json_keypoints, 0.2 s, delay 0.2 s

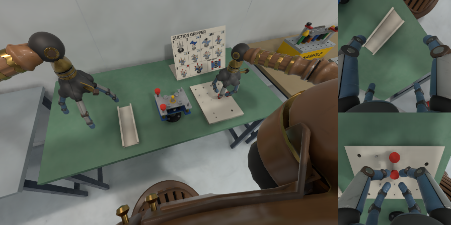R 560 -562 79, 0 0 -100, -67 75 0, 39, tips 0 -29 179, 30 0 179, 0 29 179, -29 -1 179. L 593 167 245, 0 0 -100, -100 6 0, 195, tips 0 110 179, 110 0 179, 0 -110 179, -109 0 179. Camera 103 -27 770, 52 -20 -83, -35 -94 0
{"right": {"points": [559.8, -561.9, 199.2, 579.9, -583.9, 79.3, 540.5, -539.7, 79.2], "thumb": [0.0, -29.5, 178.6], "index": [29.7, 0.4, 178.5], "middle": [0.4, 29.3, 178.7], "ring": [-29.0, -0.5, 178.5]}, "left": {"points": [593.3, 166.6, 364.9, 485.7, 172.7, 244.9, 700.8, 160.6, 244.9], "thumb": [0.0, 109.8, 178.5], "index": [110.0, -0.1, 178.8], "middle": [0.0, -110.2, 178.6], "ring": [-109.4, -0.1, 179.4]}}

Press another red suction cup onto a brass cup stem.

{"right": {"points": [560.4, -560.8, 188.0, 580.4, -582.8, 68.0, 541.1, -538.7, 68.0], "thumb": [0.0, -28.8, 178.8], "index": [29.8, 0.4, 178.5], "middle": [0.4, 28.8, 178.9], "ring": [-28.8, -0.5, 178.6]}, "left": {"points": [593.1, 166.9, 364.9, 485.6, 172.9, 244.9, 700.7, 160.7, 245.0], "thumb": [0.0, 109.1, 178.7], "index": [109.0, -0.3, 178.7], "middle": [0.0, -109.6, 178.7], "ring": [-109.2, -0.3, 179.5]}}
